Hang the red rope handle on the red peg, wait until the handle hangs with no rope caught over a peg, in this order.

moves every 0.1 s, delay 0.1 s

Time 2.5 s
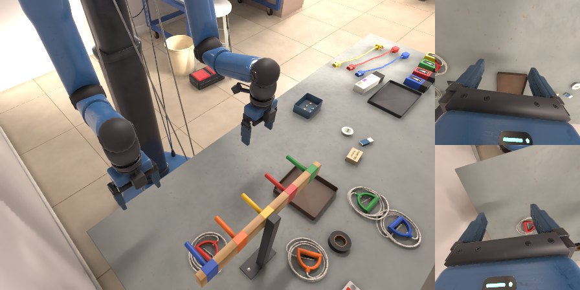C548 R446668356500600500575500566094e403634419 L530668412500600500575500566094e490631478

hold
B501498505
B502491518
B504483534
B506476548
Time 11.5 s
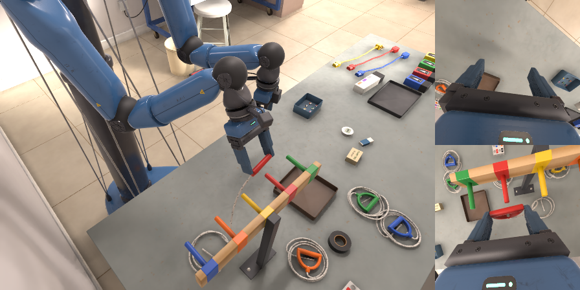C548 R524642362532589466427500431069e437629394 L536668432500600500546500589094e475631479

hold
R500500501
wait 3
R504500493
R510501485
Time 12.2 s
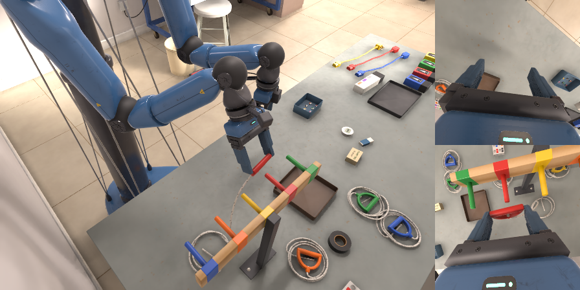C548 R524642363532589466427500431069e437629394 L536668432500600500546500589094e475631479

R515502481
R517502481
R515504484
R512505487
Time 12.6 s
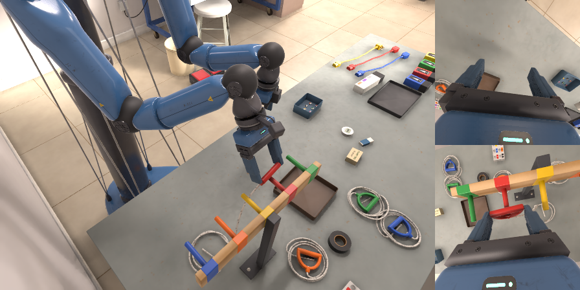C548 R530643355532589467427500431069e442627391 L536668432500600500546500589094e475631479

R508505492
R504505496
R501503498
hold
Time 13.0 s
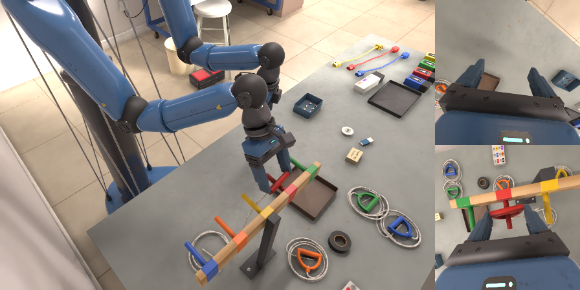C548 R534645351532589467427500431069e444625389 L536668432500600500546500589094e475631479

hold
hold
R500500500499500500525
hold
R500500500500500500500
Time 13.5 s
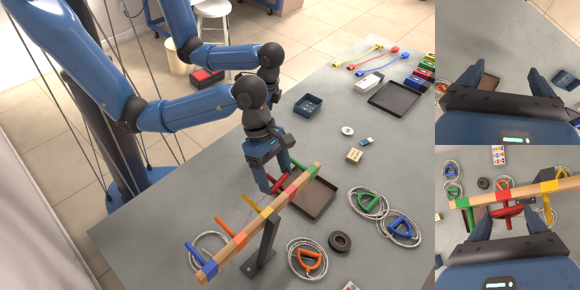C548 R534646351532588466427500431069e444625389 L536668432500600500546500589094e475631479

hold
hold
hold
R499499501
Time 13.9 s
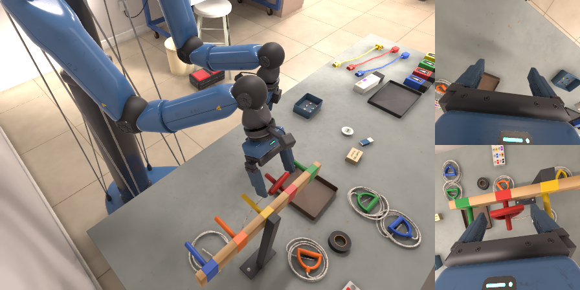C548 R534646351532588466427500431094e444625389 L536668432500600500546500589094e475631479

R494494506
R488488513
R482482520500500499500
R477477524
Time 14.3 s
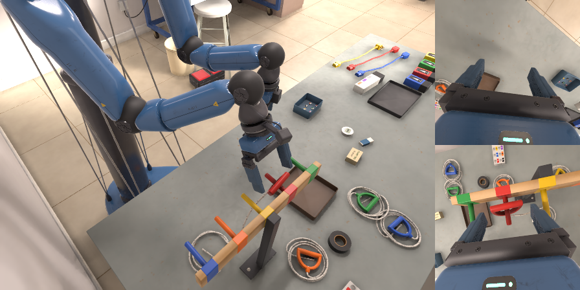C548 R532643354532588466427500431094e443626391 L536668432500600500546500589094e475631479

R476476525499500499500
R479478523
R483484518500500500500
R489489512
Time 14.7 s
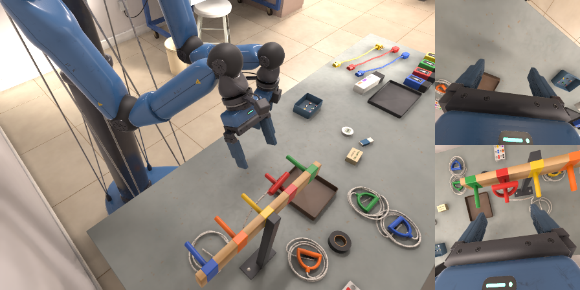C548 R523634363534587465427501431094e438629395 L536668432500600500546500589094e475631479

R494494506
R498498501500500500500
R500500500
hold
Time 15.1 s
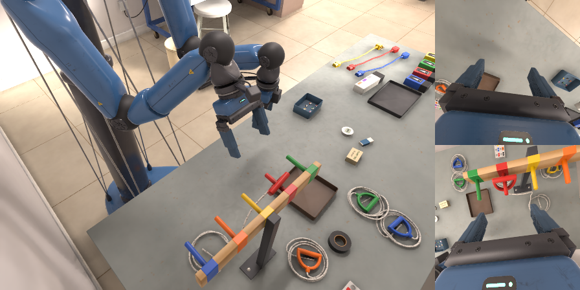C548 R519630367534587465428501431094e437629396 L536668432500600500546500589094e475631479

hold
hold
hold
hold
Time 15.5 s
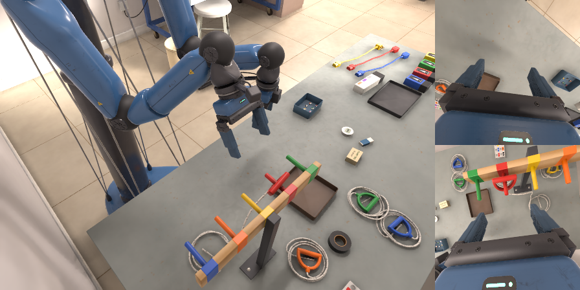C548 R519630367534587465427501431094e437629396 L536668432500600500546500589094e475631479

hold
hold
hold
hold
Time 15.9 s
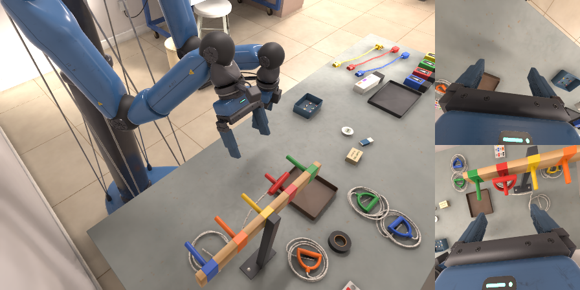C548 R519630367534587465427501431094e437629396 L536668432500600500546500589094e475631479

hold
hold
hold
hold
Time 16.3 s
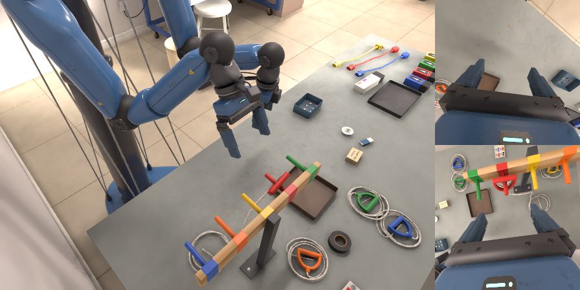C548 R519630367534587465427501431094e437629396 L536668432500600500546500589094e475631479

hold
hold
hold
hold
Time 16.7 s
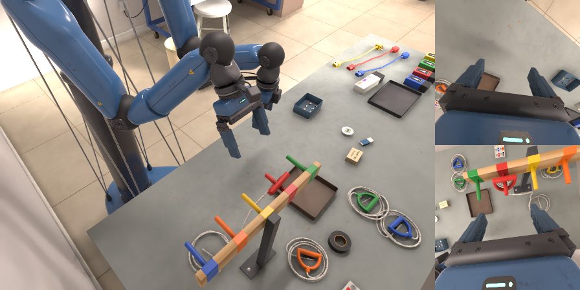C548 R519630367534587465427501431094e437629396 L536668432500600500546500589094e475631479

hold
hold
hold
hold
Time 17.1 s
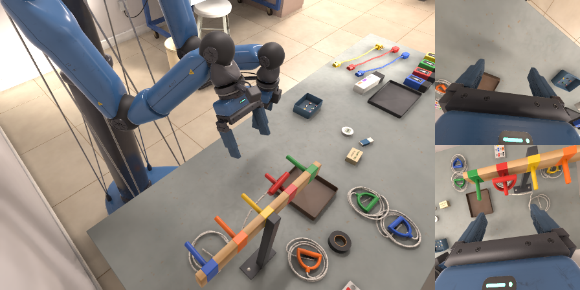C548 R519630367534587465427501431094e437629396 L536668432500600500546500589094e475631479

hold
hold
hold
hold
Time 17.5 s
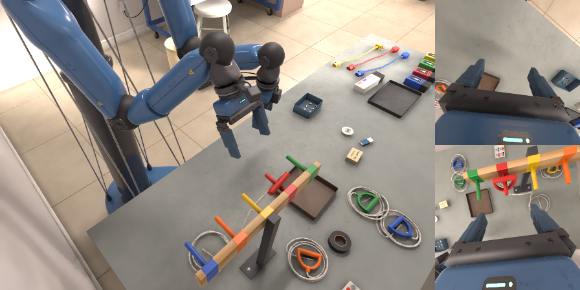C548 R519630367534587465427501431094e437629396 L536668432500600500546500589094e475631479

hold
hold
hold
hold
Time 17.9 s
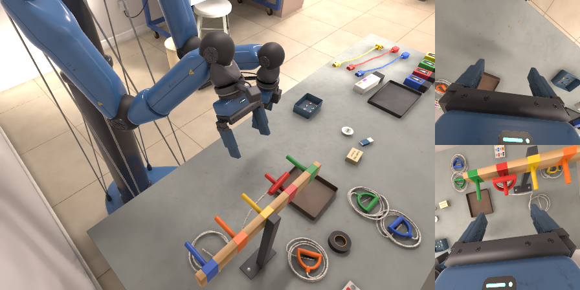C548 R519630367534587465427501431094e437629396 L536668432500600500546500589094e475631479

hold
hold
hold
hold
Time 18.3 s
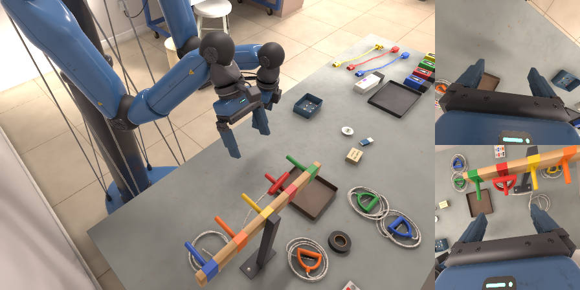C548 R519630367534587465427501431094e437629396 L536668432500600500546500589094e475631479

done
